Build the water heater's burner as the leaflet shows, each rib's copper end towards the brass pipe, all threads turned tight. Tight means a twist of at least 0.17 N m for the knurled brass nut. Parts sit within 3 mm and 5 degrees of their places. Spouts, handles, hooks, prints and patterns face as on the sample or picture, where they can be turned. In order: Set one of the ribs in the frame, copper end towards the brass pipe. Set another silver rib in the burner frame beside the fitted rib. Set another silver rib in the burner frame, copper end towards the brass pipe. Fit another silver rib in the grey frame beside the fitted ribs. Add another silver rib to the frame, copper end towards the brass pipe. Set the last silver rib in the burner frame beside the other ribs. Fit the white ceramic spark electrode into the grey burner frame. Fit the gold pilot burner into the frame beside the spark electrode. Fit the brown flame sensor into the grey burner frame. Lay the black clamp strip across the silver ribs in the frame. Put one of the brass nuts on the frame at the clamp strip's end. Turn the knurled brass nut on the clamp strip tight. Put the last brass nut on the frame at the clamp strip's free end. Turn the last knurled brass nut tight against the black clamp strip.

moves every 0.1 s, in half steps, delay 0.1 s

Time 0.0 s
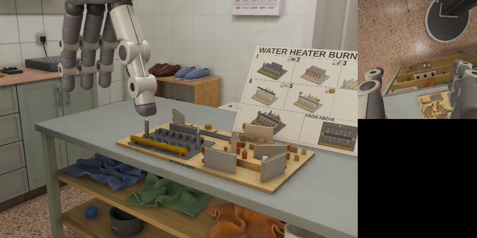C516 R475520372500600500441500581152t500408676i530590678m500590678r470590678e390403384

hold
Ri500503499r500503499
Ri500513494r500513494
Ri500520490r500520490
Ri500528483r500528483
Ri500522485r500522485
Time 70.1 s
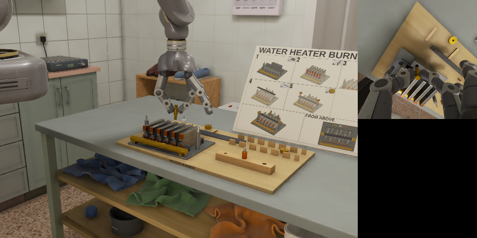C516 R496569522499600499600501497008t500483676i530603673m500515678r470603673e459425471

R498528501500500500500e510516512
R500520500
hold
hold
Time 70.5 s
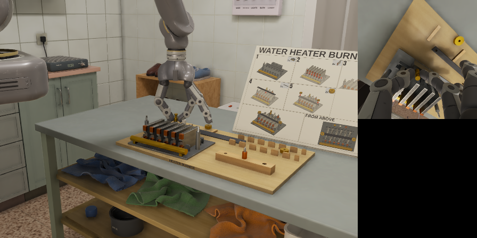C516 R496574522499600499600501497008t500483676i530602673m500515678r470603673e461428473

Rt500504499m500494498
Rt500501499m500498499
Rt500499500m500501500
Rt500498500m500502500
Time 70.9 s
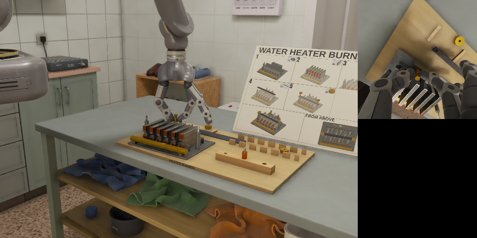C516 R496574522500600499600500497009t500483676i530602673m500515678r470603673e461428473

Rt500497500m500503500
Rt500496500m500504500
hold
Rt500497500i500507496r500507496
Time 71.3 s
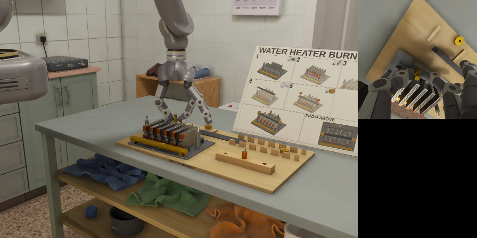C516 R496574522500600499600500497016t500479676i530602673m500519678r470603673e461428473

Ri500514491r500514491
Ri500516489r500515490
R500498500i500514490r500513490
R500486500i500509492r500509492
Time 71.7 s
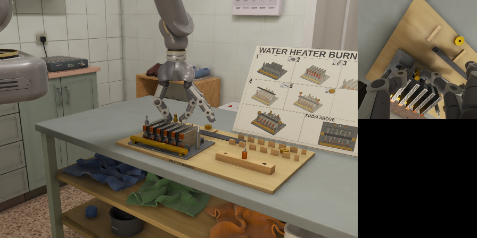C516 R496574522500600499600500497019t500477676i530616664m500520678r470616664e461428473

R500470500i500506495r500506495
R502458499r500504496
R504454495t500498500m500502500
R518464477500494500500
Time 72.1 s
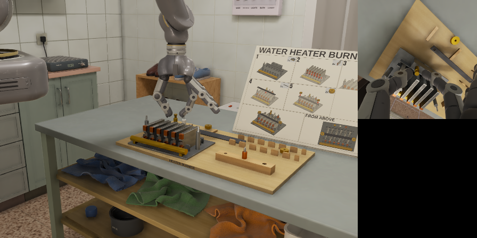C516 R496567522500600499600500497020t500477676i530625657m500520678r470624658e457423470

R536478456500486500500m500502500r500505496
R554488432500474500500r500505496
R568494417501464502500
R572498409501458502500
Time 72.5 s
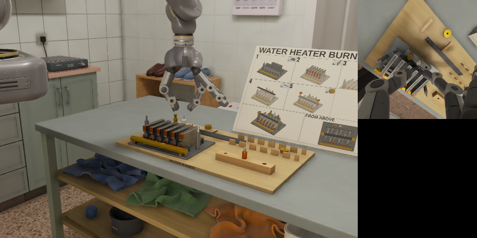C516 R505562510500600499599500512023t500475676i530624657m500522678r470623658e460421459

R573500406500452500500
R574500408500448500500e533516429
R575500410500448500500e534520426
R576502407500450500500
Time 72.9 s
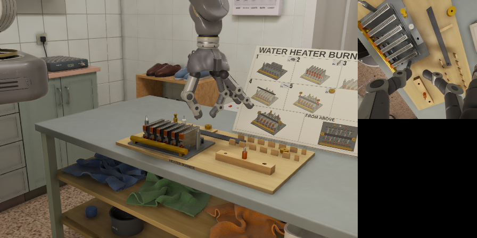C516 R524562487500600500585500553024t500475676i530624657m500522678r470625657e468425443

R574504408500454500500
R566510418500462500500
R556518429500472500500
R537524453499484498500
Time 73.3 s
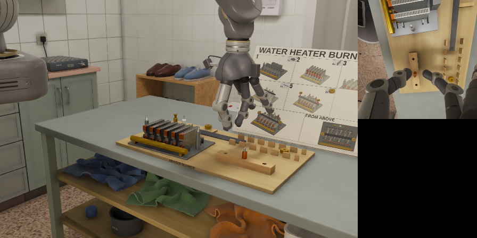C516 R537564470499600500567500574024t500475676i530624657m500522678r470625657e474431431

R518522477499492498500
R506512494
hold
hold
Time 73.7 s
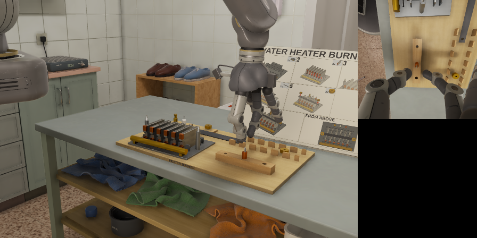C516 R541568465500600500563500578024t500475676i530624657m500522678r470625657e476434430

hold
R499512503
R499526503
R500542500
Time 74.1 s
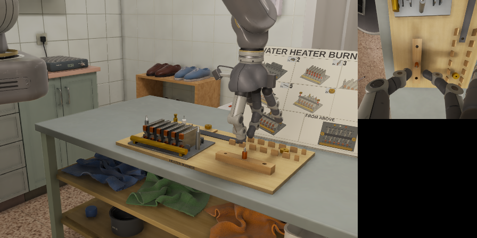C516 R541569465500600500563500578024t500475676i530624657m500522678r470625657e477435430

R500550500
R500542500
R500526500t500505500m500496500
R500512500t500506500m500495500
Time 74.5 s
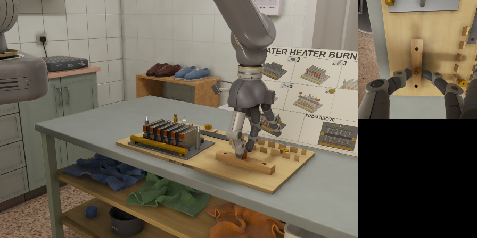C516 R541579465500600500563501578023t500475676i530624657m500522678r470625657e480440431

Rm500495500
Rt500506500m500495500
Rt500506500m500495500
Rt500506500m500495500
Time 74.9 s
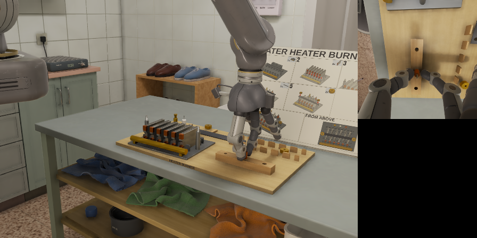C516 R541580465500600500563500578010t500482676i530624657m500516678r470625657e481440431

Rt500502499m500498499
Rt500505498i500499501m500493497r500499501
Rt500508496i500495504m500487494r500495505
Rt500510495i500491507m500485493r500492507
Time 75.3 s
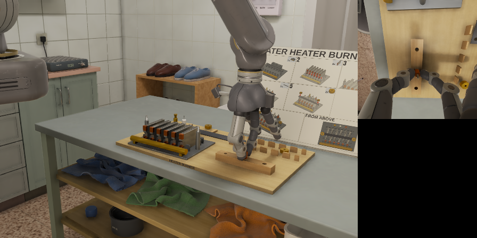C516 R541580465500600500563500578008t500483676i530621660m500515678r470622659e481440431

R500496500i500492506r500492507
R500486500t500510496i500492506m500485494r500492506
R498470501i500492505r500491506
R497448502500496500500i500492505r500493505
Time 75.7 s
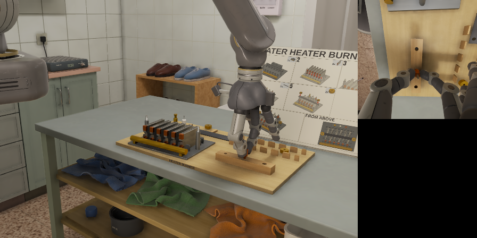C516 R541576465500600500563500578007t500484676i530612667m500514678r470612667e479438431

R494428506500492500500i500492505r500492505e473462487
R483428525500480500500i500492505r500492505
R470438545501466502500i500492505r500494503
R454458569501454502500i500491504r500495503
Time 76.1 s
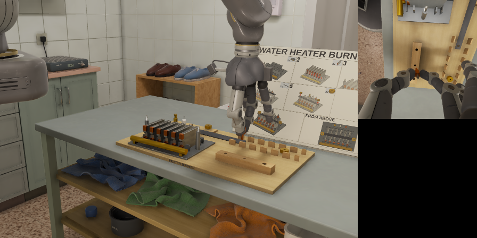C516 R537561471500600500550500587007t500484676i530603672m500514678r470603672e472429430

R443476586500442500500
R437490595498434501500i500494502r500496502
R435496596498432501500
R435502596500434500500
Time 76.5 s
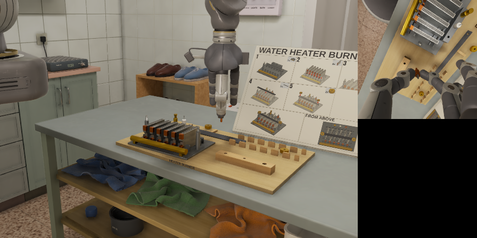C516 R524558491500600500503500600007t500484676i530595675m500514678r470599675e470426437

R436506593501438502500r500498501e504508533
R442512584501450502500e510514534
R452520571500464500500e510516534
R470522545500478500500
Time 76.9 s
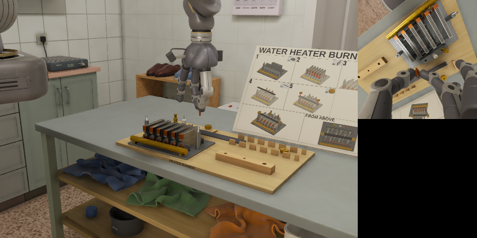C516 R511561510500600500464500593007t500484676i530595676m500514678r470597676e471429445

R485522521501490502500
R497512507
R500504500502500499500
hold
